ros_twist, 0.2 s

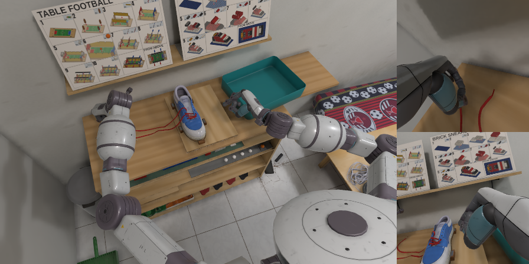R 780 -104 970, 52 63 -57, 85 -33 41, 0, tips 30 55 100, 26 59 153, 8 55 93. L 1002 424 818, 3 5 -100, -56 -83 -6, 0, tips 25 -50 133, 29 -65 135, 9 -56 79. Base. Camera 176 271 1826, 51 -20 -84, -37 -93 0

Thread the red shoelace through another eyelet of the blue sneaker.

right_twist: {linear: {x: 0.000, y: 0.000, z: 0.000}, angular: {x: 0.00, y: 0.00, z: 0.00}}
right_gripper: {position: 0.000}
right_thumb: {thumb_x: 0.000, thumb_y: 0.000, thumb_z: 0.000}
right_index: {index_x: 0.000, index_y: 0.000, index_z: 0.000}
right_middle: {middle_x: 0.000, middle_y: 0.000, middle_z: 0.000}
left_twist: {linear: {x: -0.119, y: 0.025, z: 0.161}, angular: {x: -0.55, y: -0.50, z: -0.74}}
left_gripper: {position: 0.000}
left_thumb: {thumb_x: 0.000, thumb_y: 0.000, thumb_z: 0.000}
left_index: {index_x: 0.000, index_y: 0.000, index_z: 0.000}
left_middle: {middle_x: 0.000, middle_y: 0.000, middle_z: 0.000}
cmd_vel: {linear: {x: 0.000, y: -0.001}, angular: {z: 0.00}}
